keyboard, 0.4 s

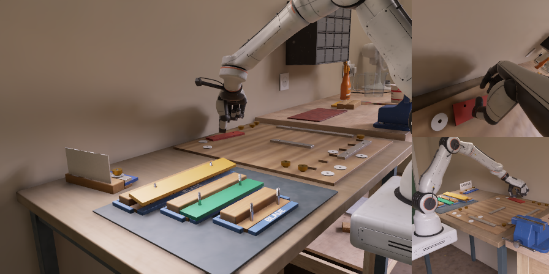R 50 289 1274, -11 99 13, 10 -12 99, 14, tips 24 42 153, 27 92 156, 9 62 102, -14 58 87, -31 56 79. Camera 317, -1 24 97, 100 4 0

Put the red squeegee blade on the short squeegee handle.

> d3 r6 s13 k2 q21 l5 z17 thumb 0 -3 2 index -2 1 0 little 1 0 1
